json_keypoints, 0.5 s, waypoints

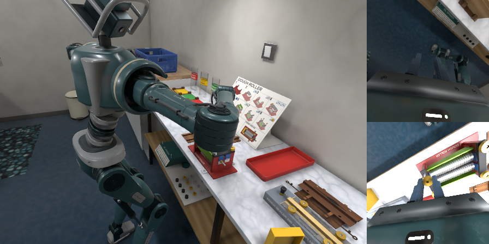R 294 -364 150, 0 1 -100, 48 88 1, 22. L 272 350 175, 1 0 -100, 13 -99 0, 34. Base. Camera -242 -773 597, 57 67 -48, 77 -63 4
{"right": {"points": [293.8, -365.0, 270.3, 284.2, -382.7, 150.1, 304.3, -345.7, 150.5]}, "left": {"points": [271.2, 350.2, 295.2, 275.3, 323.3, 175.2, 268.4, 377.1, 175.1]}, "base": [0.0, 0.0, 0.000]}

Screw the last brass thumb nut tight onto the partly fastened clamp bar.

{"right": {"points": [291.7, -371.9, 258.4, 286.3, -380.2, 138.4, 296.1, -362.7, 138.4]}}
